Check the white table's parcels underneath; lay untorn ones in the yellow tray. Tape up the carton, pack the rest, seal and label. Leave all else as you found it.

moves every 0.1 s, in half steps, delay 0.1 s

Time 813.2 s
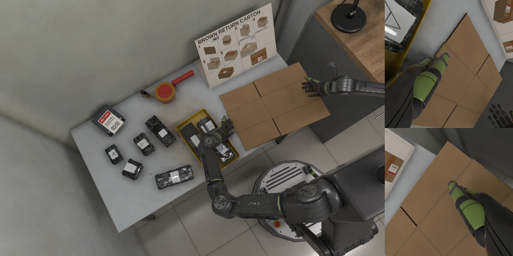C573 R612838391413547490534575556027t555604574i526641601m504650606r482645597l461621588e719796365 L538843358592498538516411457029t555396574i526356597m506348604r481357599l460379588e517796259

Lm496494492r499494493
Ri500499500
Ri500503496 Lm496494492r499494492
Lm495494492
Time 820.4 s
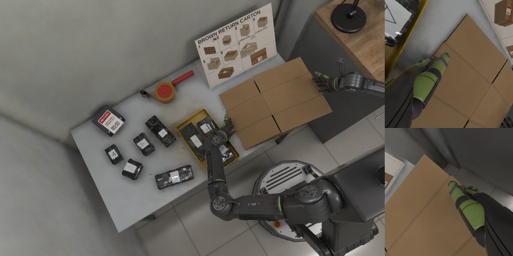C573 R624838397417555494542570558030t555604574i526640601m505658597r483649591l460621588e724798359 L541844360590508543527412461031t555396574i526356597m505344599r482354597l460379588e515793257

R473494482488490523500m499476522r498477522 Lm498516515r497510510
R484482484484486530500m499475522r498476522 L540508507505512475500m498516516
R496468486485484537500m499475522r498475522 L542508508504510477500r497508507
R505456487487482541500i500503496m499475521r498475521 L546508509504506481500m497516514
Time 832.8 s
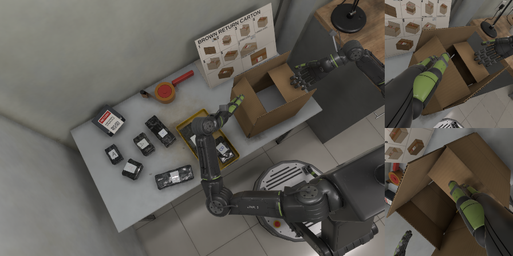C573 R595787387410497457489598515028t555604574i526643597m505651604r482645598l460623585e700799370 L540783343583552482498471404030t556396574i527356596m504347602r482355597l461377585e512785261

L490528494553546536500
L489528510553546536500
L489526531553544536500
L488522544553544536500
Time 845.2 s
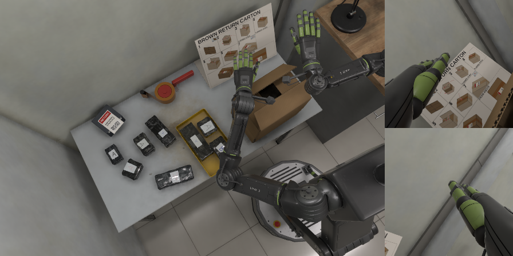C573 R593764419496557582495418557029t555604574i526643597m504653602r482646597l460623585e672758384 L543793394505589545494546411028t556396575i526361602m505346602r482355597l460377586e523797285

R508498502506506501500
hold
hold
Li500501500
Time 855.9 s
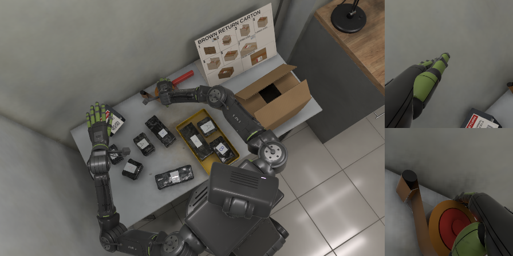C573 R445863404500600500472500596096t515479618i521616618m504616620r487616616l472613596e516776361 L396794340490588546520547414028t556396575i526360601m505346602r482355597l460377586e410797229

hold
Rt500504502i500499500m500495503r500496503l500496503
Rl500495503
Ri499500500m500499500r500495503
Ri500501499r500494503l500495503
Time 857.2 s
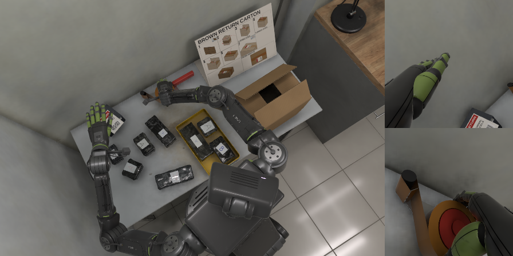C573 R445863404500600500473500596096t515488623i521618617m504614621r487611619l472602604e516776361 L396794340490588546520547414028t556396575i526360601m505346602r482355597l460377586e410797229

Rt501539503i499482506m500489502r500495502
R503494499t500534501m500489502r501495502
R502490501t500531501m500488502r501493502
R502484501t499529501m501487502r501494502
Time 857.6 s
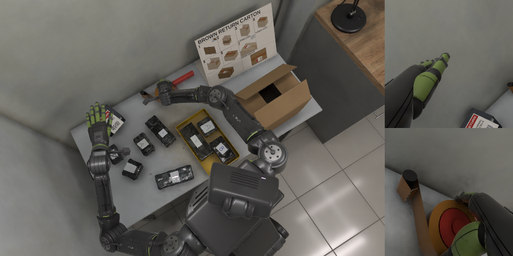C573 R445863404500600499473501596096t516498625i521612619m503613621r487611620l472607600e516776361 L395794340490588546520547414028t556396575i526360601m505346602r482355597l460377586e410797229

R503478499i500486504
R505472496r501494502
R504466493
R505450487
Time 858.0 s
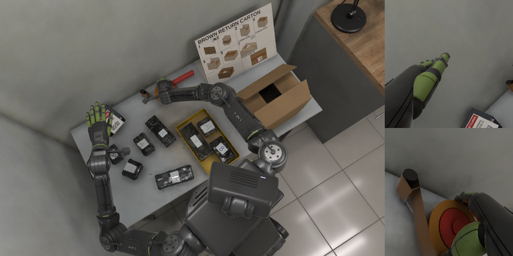C573 R445860404500600499473501596096t517497625i521612619m504613621r487611620l472607600e517773362 L396794340490588546520547414028t556396575i526360601m505346602r482355597l460377586e410797229

R510440483e515458518
R511438481e516456516
R513448482t497529501i499487504e516460512
R509466489
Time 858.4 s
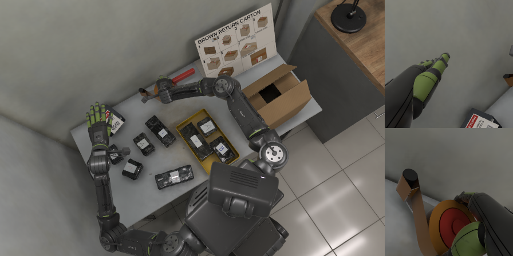C573 R447848400500600500473500596096t517497625i521612619m504613621r487611620l472607600e522765366 L396794340490588546520547414028t556396575i526360601m505346602r482355597l460377586e410797229

hold
hold
hold
R503476490502500501500
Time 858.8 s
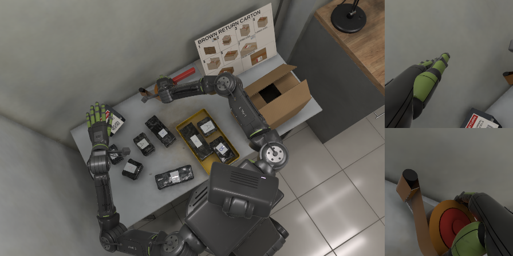C573 R447846400500600499473501596096t516497625i521612619m504613621r487611620l472607600e523761367 L395794340490588546520547414028t556396575i526360601m505346602r482355597l460377586e410797229

R508454482504500500500
R507424476512498503500
R504402470520498505500e513444505
R498388471525500508500e507436500
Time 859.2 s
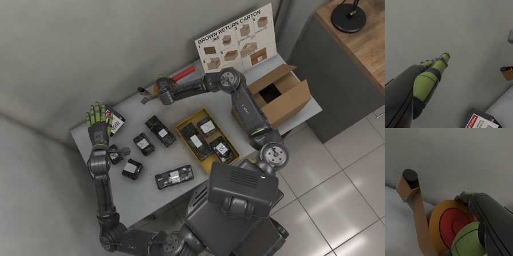C573 R448835396498600506472494596096t516497625i521612619m504613621r487611620l472607600e526756369 L396794340490588546520547414028t556396575i526360601m505346602r482355597l460377586e410797229

R493384473530500508500e501438494
R488382472534500509500e494446490
R487384471538498511500e490444485
R488386470540498512500e483448481
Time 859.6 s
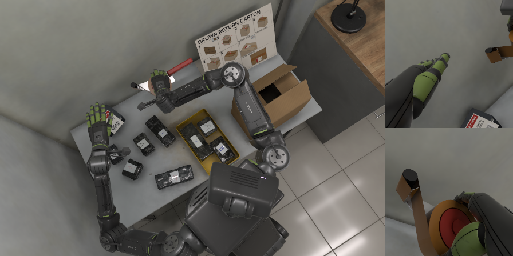C573 R446810391491595529473470591096t516497625i521612619m504613621r487611620l472607600e528742368 L396793340490588546520547414028t556396575i526360601m505346602r482355597l460377586e410797229

R489386468542500511500t496529501i500488504m501486502e481450477
R487390467544500512500e474454473
R485394466546498513500e469460470
R485402466547498514500e466462466
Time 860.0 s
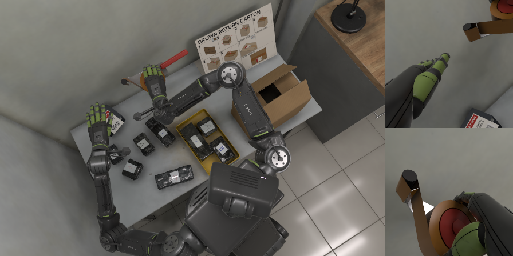C573 R442786386482580557477440576096t515497625i521612619m504613621r487611620l472607600e524731364 L396794340490588546520547414028t556396575i526360601m505346602r482355597l460377586e410797229

R485412466547500514500e464474467
R488432472538500511500e473494479
R495454481526500506500e483508493
R500476493514500504500e493510500
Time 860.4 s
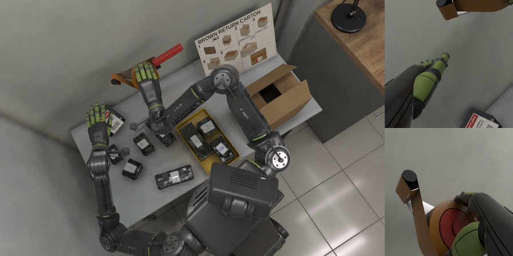C573 R438768380474557578483418554096t515497625i521611619m504613621r487611620l472607600e518725357 L395794340490588546520547414028t556396575i526360601m505346602r482355597l460377586e410797230

hold
R504496500t499529501i499489504
hold
hold
hold
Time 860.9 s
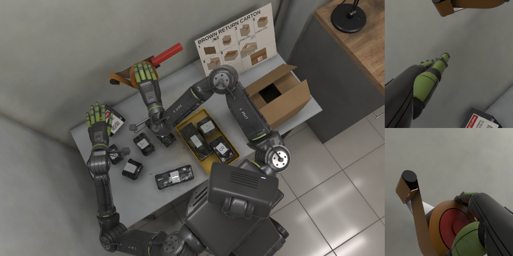C573 R438766380474553580484415551096t515497625i521612619m504613621r487610620l472607600e517726357 L395794340490588546520547414028t556396575i526360601m505346602r482355597l460377586e410797230

B498499499
B493494496
B486488491
B478482486
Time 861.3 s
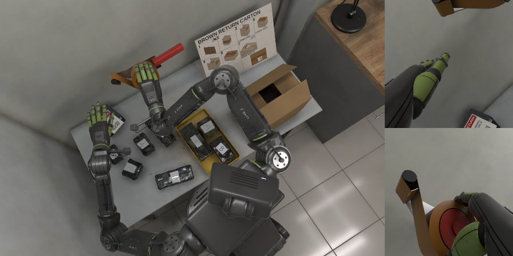C573 R440767380475553581484415551096t515496625i521612619m504613621r487610620l472607600e519726357 L398794341491588546520547414028t556396575i526360601m505346602r482355597l460377586e411797230

R514492499502500501500 B470477482
B464472478
B459468475
B454464472
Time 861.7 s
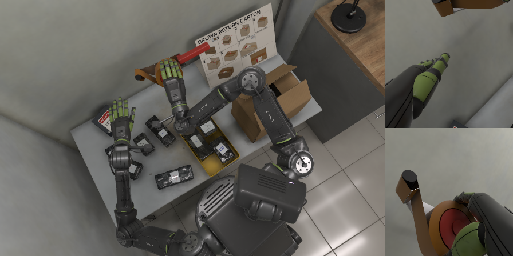C573 R467766382479553582488415551096t515496625i521612619m504613621r487610620l472607600e541726355 L422793345493588547514547413028t556396575i526360601m505346602r482355597l460377586e426797233

B450462470
B448460468
B447459467
B446458467
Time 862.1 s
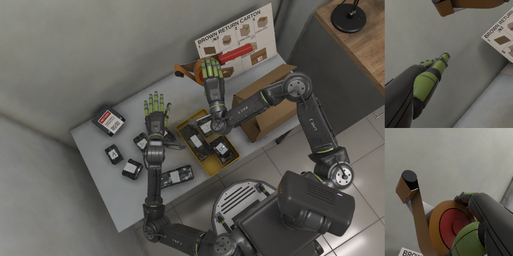C573 R507766382487553584492415552096t515496625i521612619m504613621r487610620l472607600e576726348 L458794350498588547506547412028t556396575i526360601m505346602r482355597l460377586e451797237

B447459468
B449461470
Rt500529501i498489503m501487502 B453464471
B457467473
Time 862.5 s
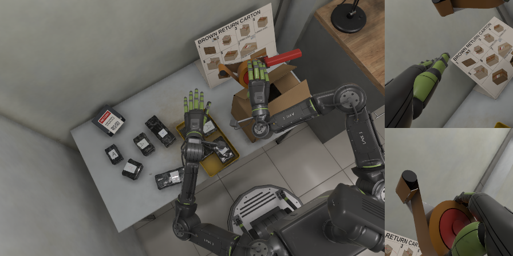C573 R549766378495553585498415553096t515496625i521612619m504613621r487610620l472607600e614726337 L497793350502588547498547412028t556396575i526360601m505346602r482355597l460377586e479797239

B462470477
B468475481
B475480485
B483486489
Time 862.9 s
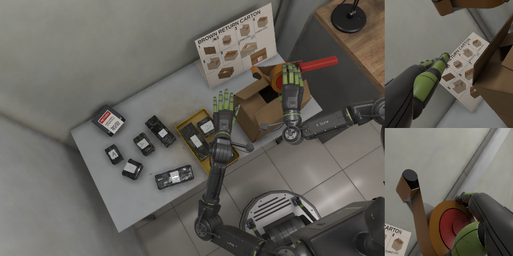C573 R577766372501553585501415553096t516496625i520611619m504612622r487610620l472607600e641727327 L524793348505588547492547412028t556396575i526360601m505346602r482355597l460377586e500797239

B490492494
hold
Rt498530501i499490503r502495501
hold
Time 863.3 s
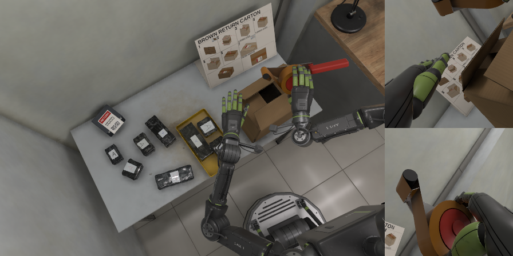C573 R583766371502553585502415553096t516496624i520611619m504612622r487610620l472607600e649727323 L530794348506588547490547412028t556396575i526360601m505346602r482355597l460377586e506797239

hold
Rt497530501r501493502
hold
hold
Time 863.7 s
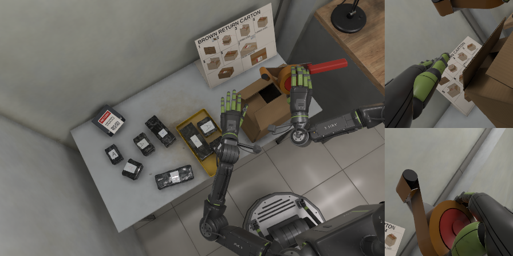C573 R583766371502553585502415553096t516496624i520611619m504612622r487610620l472607600e649726323 L529794348506588547490547412028t556396575i526360601m505346602r482355597l460377586e506797238

hold
hold
hold
R513486505498490496500 L509492501
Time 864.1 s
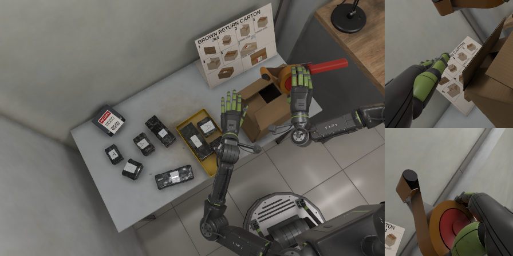C573 R583766371502553585502415553096t516496624i520611619m504612622r487610620l472607600e649726323 L529794348506588547490547412028t556396575i526360601m505346602r482355597l460377586e506797239

R527476514492476493500 L516488505
R544462528488462488500 L525482513499498502500
R555454537489450484500 L532478517
R560448540500444481500e667506485 L535476519497498501500
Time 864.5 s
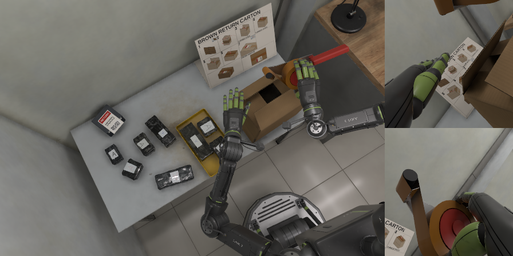C573 R588761376489559580484420557096t516496624i520611619m504612622r487609620l472607600e664722323 L532791350505589546491547412028t556396575i526360601m505346602r482355597l460377586e507797242

R561450538510444478500e657540481 L533476519
R558458539526450476500 L531480518497498501500
R557466538538454476500 L531486518497496501500
R550476534544462473500t496529501i500491503 L531490518
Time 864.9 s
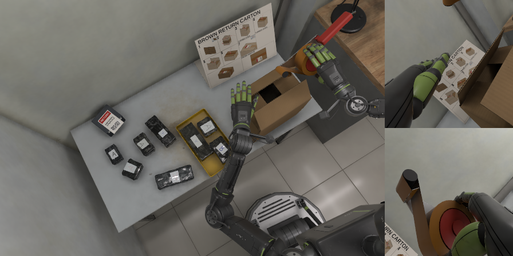C573 R600753385467554577451420535096t516496624i520611619m504612622r487609620l472607600e697726319 L540787355504590544492544411028t556396575i526360601m505346602r482355597l460377586e511795249

R548482533547470472500 L533494519500498500500
R540488526544478473500e537550492 L529498517500498500500
R535490523540484475500e526544495 L527498514500498500500
R528490519538488478500e519552500 L522500510497498501500
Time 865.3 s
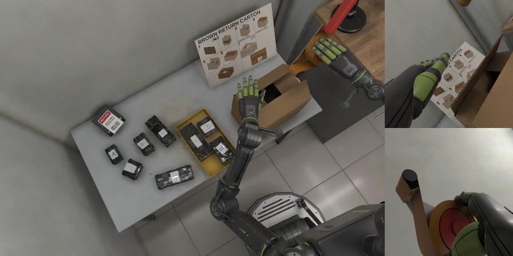C573 R609750393459536584431427497096t515496624i521611619m504612622r487610620l472607600e711738315 L547787359504590544494544410028t556396575i526360601m505346602r482355597l460377586e515794256

R525496517535492481500e513550501 L517502510
R522500513530494481500e506534501 L517504507
R519498511530494481500e503510499 L517506507500498500500
R520500514535492476500e496480500 L518510508
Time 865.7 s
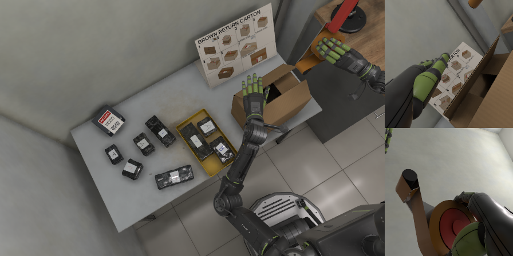C573 R615749398458521588422442477096t515496624i521611619m504612622r487610620l472607600e714747315 L551788362503591542495542410028t556396575i526360601m505346602r482355597l460377586e519793260

R526502520543490470500e491462499 L523514512500498500500
R531506523547490463500e488462500 L529518515
R532508524548490459500 L529520517497498501500
R530506520541492462500 L524518514
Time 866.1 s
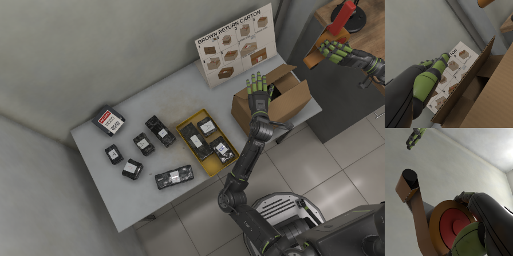C573 R621750403454502589414473456096t515497624i521611619m504612622r488610620l472607600e714741314 L556792366502591542496542409028t556396575i526360601m505346602r482355597l460377586e523794262

R521500515531494472500 L518510508
R510498506516498484500 L510506503
R501496498506500494500
hold
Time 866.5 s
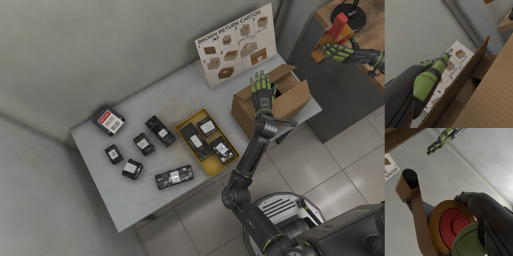C573 R625751406450494587413498450096t515497625i521611619m504613622r488610620l472607600e711737315 L560795368502591541496541409028t556396575i526360601m505346602r482355597l460377586e527795265

hold
R499494497
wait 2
R499492495 L497496494
R497492494t497529501i498491503m501486502r501492502
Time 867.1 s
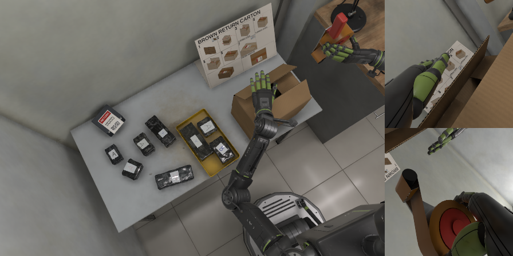C573 R625751406450494587413498450096t515497625i521611619m504613622r488610620l472607600e711737315 L560795368502591541496541409028t556396575i526360601m505346602r482355597l460377586e527795265

L499496495500498500500
hold
L499498497
R499496497
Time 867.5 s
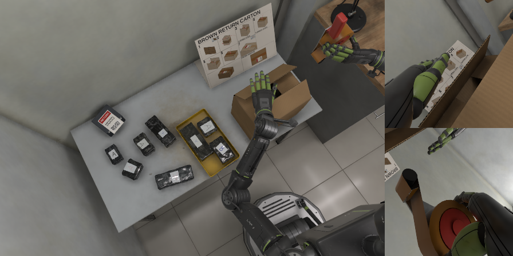C573 R625751406450494587413498450096t515497625i521612619m505613622r488610620l472607600e711737315 L560794368501591541497541409028t556396575i526360601m505346602r482355597l460377586e527795265

R499504497e495508504 L498506496e499506502
R499520495e495524504 L498522496e499522502
R499536495e495540504 L500538496e502538501
R499544497e495546504 L500546496e503546499
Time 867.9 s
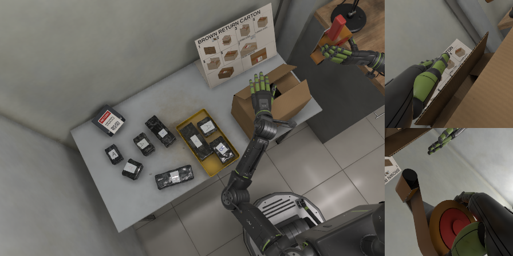C573 R625755406450494587413498450096t515497625i521612619m505613622r488610620l472607600e711739315 L560798368501591541497541409028t556396575i526360601m505346602r482355597l460377586e527797265

R499546497e495548504 L499548497e503546499
R498542496r500491503e495546504 L499544497e502542501
R498536496e496542502 L498540496e502540501
R499532495e496540502 L498536496e502538501
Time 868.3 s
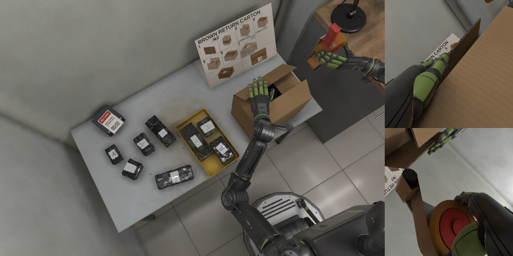C573 R625766406450494587413498450096t516497625i521612619m505613622r488610620l472607600e711749315 L560809368501591541497541409029t556396575i526359600m505346602r482355597l460377586e527808264

R499528495r501493502e496536502 L499534497i501497496e502536504
R499516497e495526501 L499524497i501497495e501528505
Re494510503 Lt501500500
Li500497495
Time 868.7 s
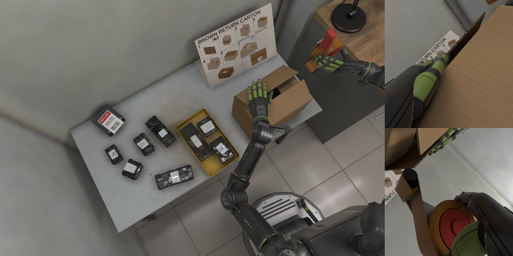C573 R625771406450494587413498450096t516497625i521612619m505613622r488610620l472607600e711757315 L560814368502591541497541409029t555396574i527358599m505346602r482355597l460377586e527815265

Li500498495
hold
Lt502501500i500499496
Lt501501500i500500498
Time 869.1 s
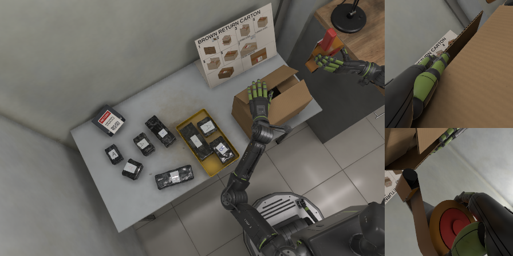C573 R625771406450494587413498450096t516497625i521612619m505613622r488610620l472607600e711757315 L560814368501591541497541409030t556396574i527356595m505346602r482355597l460377586e527815265

Li500500499
Li500501502
R497508494 L500510493i500501503
R492530486 L498522487t503501500i500501504
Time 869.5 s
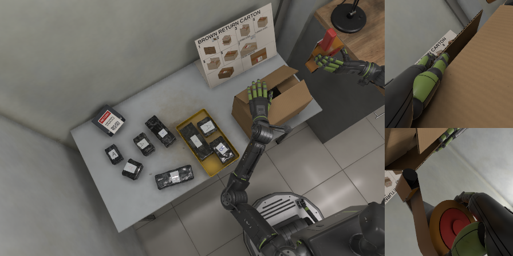C573 R625771406450494587413498450096t515497625i521612619m505613622r488610620l472607600e711757315 L560814368502591541497541409030t555396574i527356594m505346602r482355597l460377586e527815265

R492552486500500504500 L495536485i500501502
R496568491497500510500 L492546486i499501502
R498576496495500513500i499492503m500486503 L493550489t502501501i499501502
R499578497495502513500 L495548492t500500501i499501502
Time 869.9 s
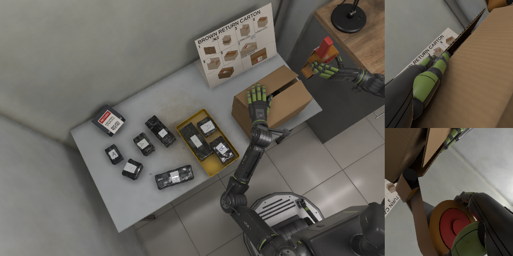C573 R625785404451494587413493450096t516497625i521612619m505613622r488610620l472607600e712763316 L559820366502591541497542409030t557396573i527356596m505346602r482355597l460377586e526819262

R498572496494502510500 L496546495
R496564495494500510500 L496544495t498500502i499501502
R489546491497500510500 L496538495t499501502l500499499
R479522488 Lt497500502i500504505m500501502r500501501l499499499
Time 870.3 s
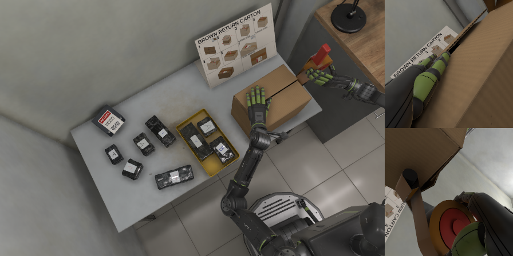C573 R624801404452494588414483452096t516497625i521612619m504613622r488610620l472607600e710773319 L559826366501590544496544410033t558397574i527352592m504344599r482353595l460376584e526822259

R474502485500500500500 L495526497t498500501i500505506m500502503
R476496486 Lt497499501m500502503l500501501
R482496487t499528502r500492502 Li500506506r500503503l500501500
Lt496499501i499506507m500503503r500503504
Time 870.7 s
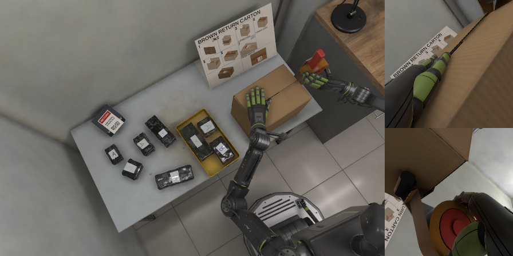C573 R620802402453493588414484452096t512496624i522611619m505612622r488610620l472607600e709775319 L559827366502590544496544410032t557396574i527355595m504344600r482353595l460376584e526823258

Rt504530502i498493502 Lt499501502i500506506m500503503r501503504l500501501
Lt499501502i500504504r501503504
Rt506531502i498494502r499492503 Lt498500501i500505505m500504504r501502503
R491492495 L496522495t498500501i500504503m500504504
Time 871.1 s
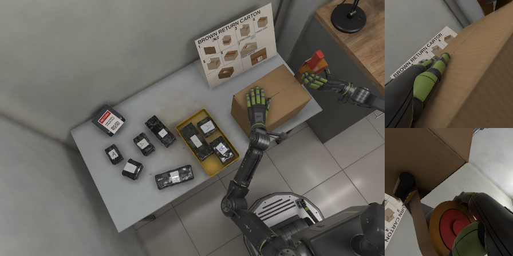C573 R620802401453493588413485452096t512495624i522610620m505612622r488610620l472607600e709775319 L559827366502590545497545411031t556396575i527356596m504345600r482354597l460377585e527823258

R492488493 L496520495i500505504m500504504r500502501
R491484492t505531502i497494502m499488502r498495501 L496518495i500503502r500503502
R491478492 Li500503502m500505504r501503503
R491474492498498503500 Li500501499m500505505r501502502
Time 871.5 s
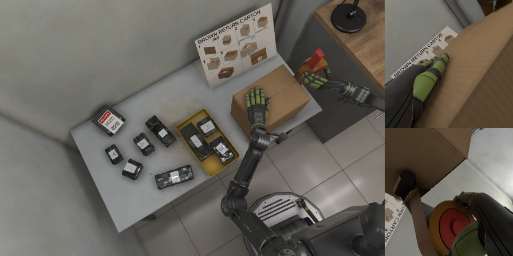C573 R620801401453493588413485452096t514495624i522611620m505612622r488610620l472607600e709775319 L559827366502589545497545411029t554396575i527357597m504347601r482355598l460377585e526823258

R492474493499498502500t505531502r499492502 Li500500498r500502501
R492476493r500491503 Li501499497m500504504r500502500
R492478493 Li501499496m500504505
R491484492 Li501498496r500502500
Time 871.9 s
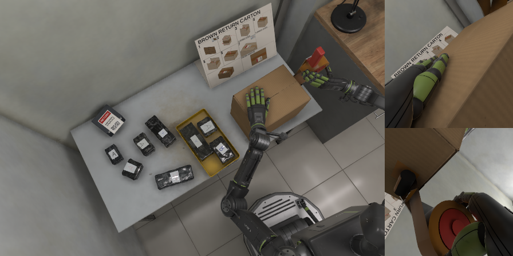C573 R620797401452493588413486452096t516495624i522611620m505612622r487609620l472607600e710773319 L559827366501590544497545411030t554396575i527355596m504347601r482355597l460377585e526823258

Rt504531502r500495501 Lt501500500i500500497m501504505r501503501
Li500500501r501504503
Lt502501500i499502504m501505506r501503502
Ri496494502m498487502r500492502 Lt502501501i499503505r500503503
